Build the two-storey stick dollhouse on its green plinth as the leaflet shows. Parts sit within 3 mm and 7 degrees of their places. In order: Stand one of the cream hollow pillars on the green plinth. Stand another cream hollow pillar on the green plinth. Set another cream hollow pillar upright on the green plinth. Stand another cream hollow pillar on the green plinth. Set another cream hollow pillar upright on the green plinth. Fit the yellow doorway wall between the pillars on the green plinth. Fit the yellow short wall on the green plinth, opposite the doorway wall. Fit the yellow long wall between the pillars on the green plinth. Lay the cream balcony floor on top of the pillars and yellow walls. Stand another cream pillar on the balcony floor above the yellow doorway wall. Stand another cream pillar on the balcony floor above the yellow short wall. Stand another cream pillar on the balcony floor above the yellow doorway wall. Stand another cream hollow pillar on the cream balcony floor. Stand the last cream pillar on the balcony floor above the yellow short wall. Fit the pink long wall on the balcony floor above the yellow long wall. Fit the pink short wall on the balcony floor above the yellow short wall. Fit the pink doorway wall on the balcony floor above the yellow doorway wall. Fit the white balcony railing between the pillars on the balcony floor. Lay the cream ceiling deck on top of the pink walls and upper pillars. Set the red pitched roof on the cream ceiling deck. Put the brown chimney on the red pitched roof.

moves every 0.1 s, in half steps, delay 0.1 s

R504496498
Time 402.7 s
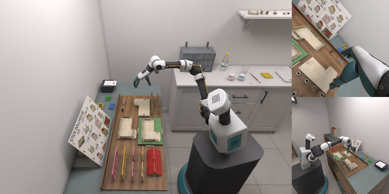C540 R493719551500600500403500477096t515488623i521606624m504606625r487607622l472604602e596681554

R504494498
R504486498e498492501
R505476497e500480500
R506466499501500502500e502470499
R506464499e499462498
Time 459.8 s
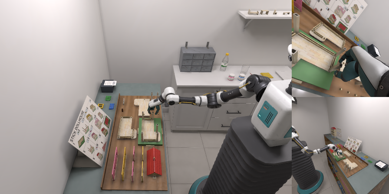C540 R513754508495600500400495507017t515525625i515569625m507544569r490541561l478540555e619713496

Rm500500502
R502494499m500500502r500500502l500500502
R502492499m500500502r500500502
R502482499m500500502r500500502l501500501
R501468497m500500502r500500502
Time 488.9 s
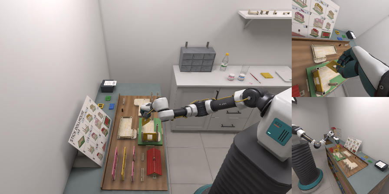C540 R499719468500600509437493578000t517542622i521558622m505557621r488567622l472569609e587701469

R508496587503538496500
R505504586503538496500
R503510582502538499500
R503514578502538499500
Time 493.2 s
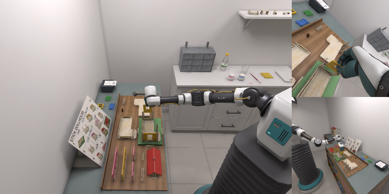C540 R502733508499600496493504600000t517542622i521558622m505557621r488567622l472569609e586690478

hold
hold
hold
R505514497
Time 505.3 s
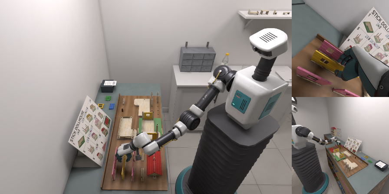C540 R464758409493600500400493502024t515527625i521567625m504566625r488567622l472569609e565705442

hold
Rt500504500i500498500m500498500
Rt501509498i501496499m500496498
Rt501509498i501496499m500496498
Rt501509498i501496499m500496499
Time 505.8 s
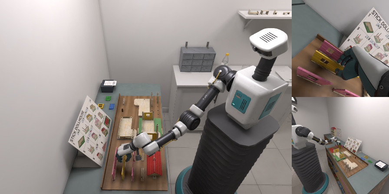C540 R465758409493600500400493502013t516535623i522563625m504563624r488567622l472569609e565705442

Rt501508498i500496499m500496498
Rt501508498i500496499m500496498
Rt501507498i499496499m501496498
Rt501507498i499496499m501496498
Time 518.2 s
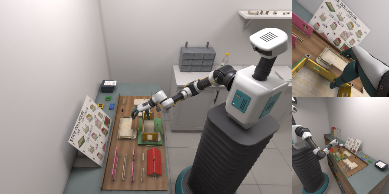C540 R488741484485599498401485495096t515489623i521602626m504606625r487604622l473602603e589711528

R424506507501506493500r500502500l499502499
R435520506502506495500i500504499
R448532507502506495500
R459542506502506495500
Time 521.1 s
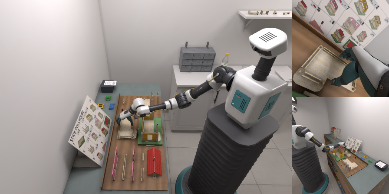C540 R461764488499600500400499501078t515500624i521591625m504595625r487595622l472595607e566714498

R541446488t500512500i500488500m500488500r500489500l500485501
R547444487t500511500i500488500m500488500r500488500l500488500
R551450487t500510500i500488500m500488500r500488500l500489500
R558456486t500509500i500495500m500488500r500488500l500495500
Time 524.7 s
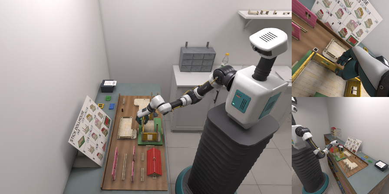C540 R493752481500600500400500501015t515531624i521560625m504563625r487562622l472565609e589719515

Rt500503499i500497499m500499499
Rt500504499i500497499m500499500
Rt500502500i500499500
Rt500502499i500499500m500498500
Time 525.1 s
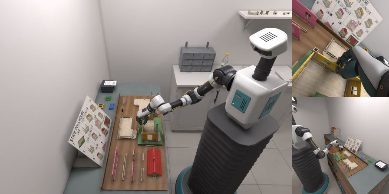C540 R493753481500600500400500501006t515536624i521556625m504559625r487558622l472560609e589719515

Ri500499500
Rt500499500i500501500
Rt500497501
Rt500501500i500499500
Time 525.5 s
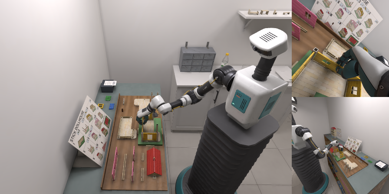C540 R493753481500600500400500501005t515537623i521557625m504557625r487558622l472560609e589719515

hold
hold
Rt499498501i500502500m500501500
R501496497t499486501i500515500m500513500r500509499l500509500
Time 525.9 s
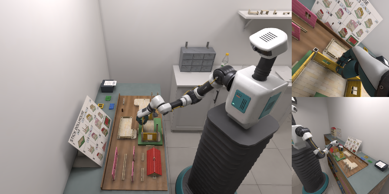C540 R493753481500600500400500501004t516538623i521556625m504557625r487558622l472560609e589719515

hold
R501494497t500490500i500510500r500510500l500509500
Rr500506500l501506500
R502494499
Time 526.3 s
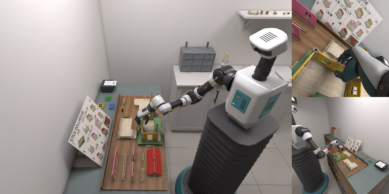C540 R493752481500600500400500501031t515524624i521570625m504570625r487569621l472570609e589719515

hold
hold
hold
R501480497t500488500i500512500m500512500r500512500l500512500
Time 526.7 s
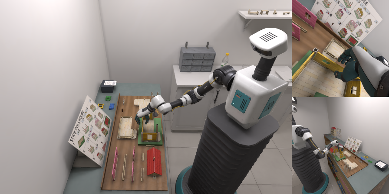C540 R493752481500600500400500501032t515524624i521570625m504570625r487571621l473573609e589719515

R497464499t500476500i500524500m500520501r500524500l499523497
R485450501t501470500i500529500m500528501r500530501l499528493
R470450503t501476499i500520500m500525500r500523500
R446468508500498500500t500487498i500509499
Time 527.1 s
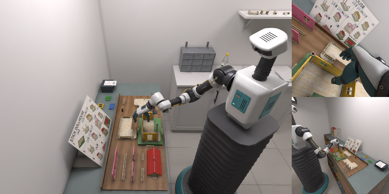C540 R490744481500600500400500501093t515492624i521602625m504600626r487602622l472602604e584716517

R428494512i500504499
R424512512500496500500
R431520508r500501500
R443534507501498502500
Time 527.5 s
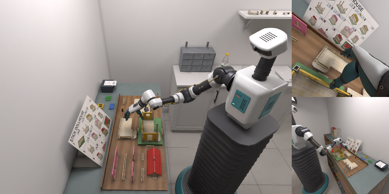C540 R475745484501600500400501499096t515488623i521605625m504606626r487606622l472604602e573714510

R453546504501498502500
R461552507
R463552511
R466548512
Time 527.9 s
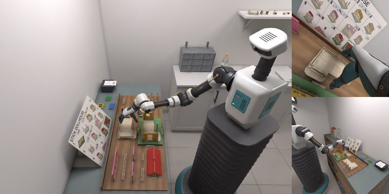C540 R466754486501600500400501498096t515488623i521605624m504606626r487607622l472604602e569714504

R468544511499502503500
R476536509
R484528508
R493520503
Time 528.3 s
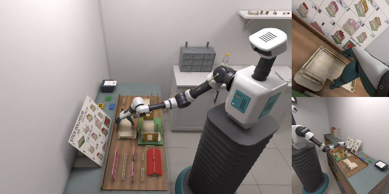C540 R460764488500600500400500499096t515488623i521605624m504606626r487607622l472604602e565713497

R498514501
R502506499
hold
hold
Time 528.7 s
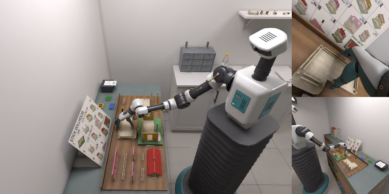C540 R459767488500600500400500499096t515488623i521605624m504606626r487607622l472604602e563712495

hold
hold
hold
R503494501
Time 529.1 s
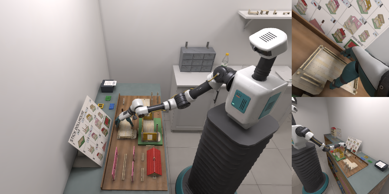C540 R459767488500600500400500499096t515488623i521605624m504606626r487607622l472604602e563712495

hold
hold
R504496500
hold
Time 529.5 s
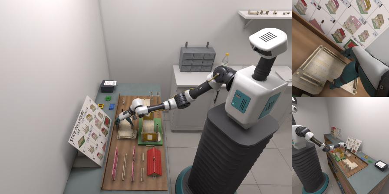C540 R459767489500600500400500499096t515488623i521605624m504606626r487607622l472604602e563712496

hold
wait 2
R502512499
R502526499501502502500
R504532498
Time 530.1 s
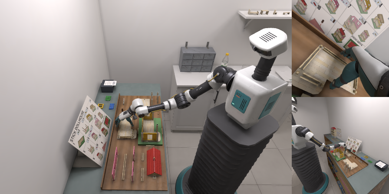C540 R459768489500600500400500499096t515488623i521605624m504606626r487607622l472604602e563712495

R502526499
R502520499
R504512498
R504506498
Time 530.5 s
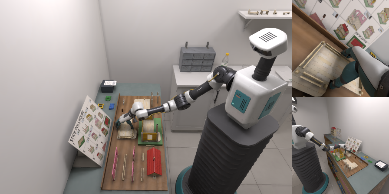C540 R459774489499600500400499500096t515488623i521605624m504606626r487607622l472604602e563712492

hold
hold
Rt500510501m500495500r500495500l500497502
hold
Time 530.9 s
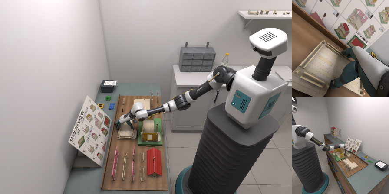C540 R459775489499600500400499500096t515489623i521606624m504606625r487607622l472604602e563712492

Rt500508501r500496500
Rt500501501m500494500r500496500l501497502
R504498500501500497500r500496500l501496502
Rm500494501r500501500
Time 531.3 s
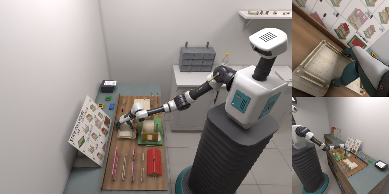C540 R458775489498600500400498500096t515494624i521607624m504604625r487601622l472600605e563712492

Rm500494500l500497501
Rt500501500l500496502
Rm500499500l500501500
Rt500510502i500496501m500499501l500502499
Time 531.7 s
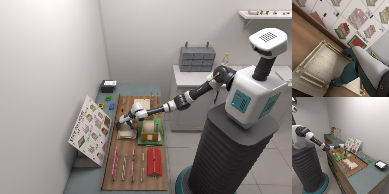C540 R459775489499600501400499500096t515492624i521606624m504600624r487602622l472596607e562712492

Rt500519503i500492502m500496501r500499500
Rt500525503i500490503m500494501r500498500
Rt500524503
Rr500498500
Rr500498500
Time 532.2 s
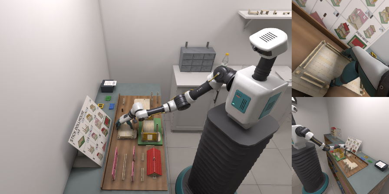C540 R459775489499600501400499500093t515494625i521604625m504600625r487600622l473596606e562712492

Rt501522502
hold
R502498499
R502494499
R504488498
R502480499i499491502m500493500r500497500l499501500
R502470499
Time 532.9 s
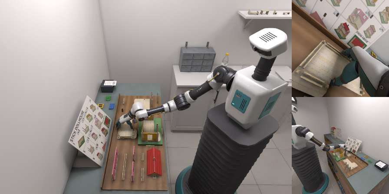C540 R459775489500600501400500500092t515494625i521604625m504600625r487600622l473596606e563712492

R502464499
R502462499t499521502i500493502m500493501r501496501
R502472499
hold
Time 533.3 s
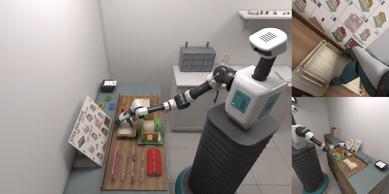C540 R459768489500600501400500500092t516495625i521603625m504601625r487600621l472597606e563712494

hold
hold
R504482498
R504466498
R508448498
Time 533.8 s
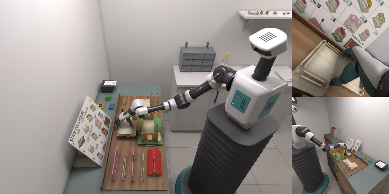C540 R459767489500600501400500500092t516495625i521604625m504600625r488600622l472597606e563712495

R515440499
R523430498
R530428497500502500500
R539434493t498521502r500497501
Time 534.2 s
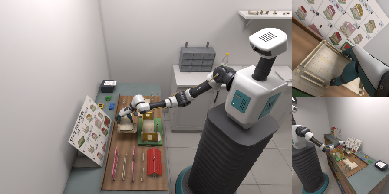C540 R461756489499600501400499500092t516495625i521604625m504600625r488600622l472597606e565712501

R549444490
R558460488500498500500
R568474486502496499500
R578484483
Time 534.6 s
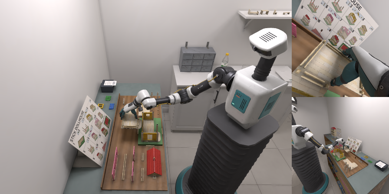C540 R470745487499600501400499500092t515495625i521604625m504601625r487601622l472597606e571713510

R584490481499498498500
R588494481
R591496482
R585498482
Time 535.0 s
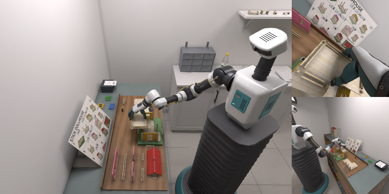C540 R487743483499600501400499499092t515495625i521604625m504601625r487601622l472597606e582714519

R573502486
R548508489
R525512493
R509508496
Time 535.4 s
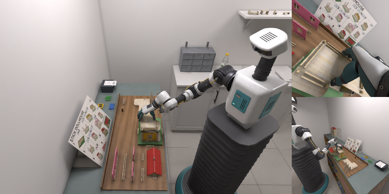C540 R502744481499600501400499499092t515495625i521604625m504601625r487601622l472597606e592714524

R503502496
hold
hold
hold
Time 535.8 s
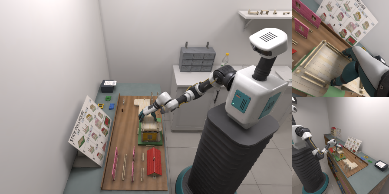C540 R503745480500600501400500499092t515495625i521604625m504601625r487601622l472597606e594715524

hold
R498498496i501493502m501492500
hold
R498498496
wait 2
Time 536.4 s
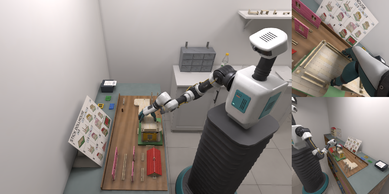C540 R503745480500600501400500499092t515495625i522604625m504601625r487601622l472597606e593716523

hold
R503500496502500499500
R502502495503502501500
R502504495503502501500t501521502r499497501
R501504497
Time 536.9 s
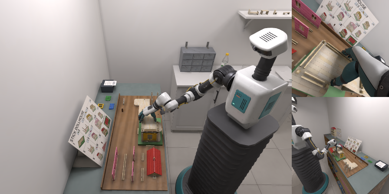C540 R503746480500600502400500500092t515495625i522604625m504601625r487601622l472597606e594717521

R502504499
R502504499
R501506497
R501506497
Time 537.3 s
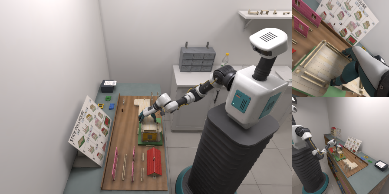C540 R503747480500600502400500500092t515495625i522604625m504601625r487601622l472597606e595718520

R501508497
R501508497
hold
Rt499521502m499492501r501498500
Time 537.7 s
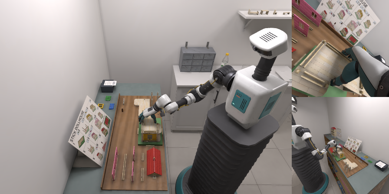C540 R503750480500600502400500499092t515495625i522604625m504601625r487601622l472597606e595719519

hold
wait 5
Rt500511502i500496501m500496500
Rt500501500i500499500m500499500r500499500
Rt500498500i500502499m500502500r500502500l500502499
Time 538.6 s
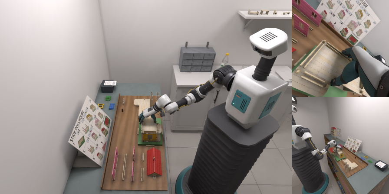C540 R503750480500600502400500500093t515495625i521604625m504601625r487601622l472597606e595719519

Rt500497500i500504499m500504501r500503500l500503498
R501496497t500497499m500504500r500504500l500504498
Rr500503500
hold
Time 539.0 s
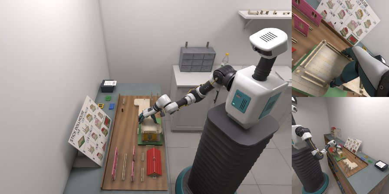C540 R503750480500600502400500500096t515491624i522608623m504605626r487605622l472601604e595719519

Rt500499500
hold
hold
hold
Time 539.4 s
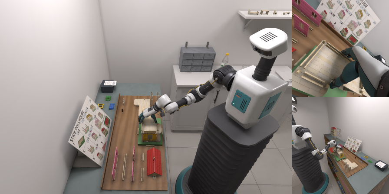C540 R503749480500600502400500500096t515489624i522608623m504606625r487606622l472602604e595719519

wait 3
R499496498
R499492498
R501486497
R501474497t500499499i500499500l500502499
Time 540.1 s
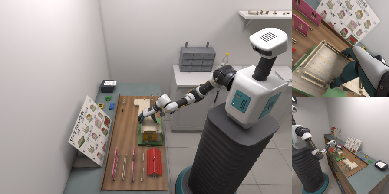C540 R503749480500600502400500500096t515490624i522608623m504606625r487606622l472602604e595718520

R499460498r500501500
R496448500t500498499i500499500m500501500l500502499
R492448502500498500500
R490456502
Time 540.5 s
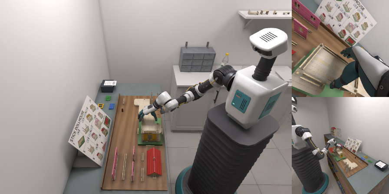C540 R503742480500600502400500500096t515489623i522606624m504606625r487607622l472603603e592715523

R490470502497498499500
R496486500
R499494498500498500500
hold
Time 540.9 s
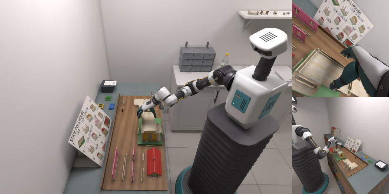C540 R501736481500600501400500498096t515488623i521606624m504606625r487607622l472604603e587709529

hold
R501498497
B497500498
B487500492
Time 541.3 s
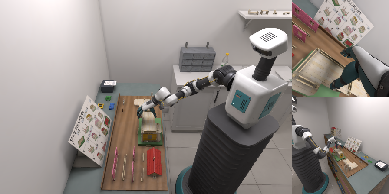C540 R501736481500600501400500498096t515488623i521606624m504606625r487607622l472604603e587709529

B472499484
B458499475
B447499469
B441500465
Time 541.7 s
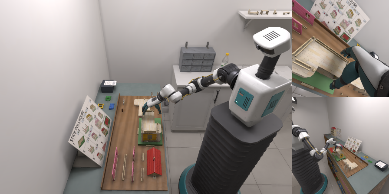C540 R514736494500600502400500503096t515488623i521606624m504606625r487607622l472604603e600708537

B441500465
B447500468
B457499474
B469499481
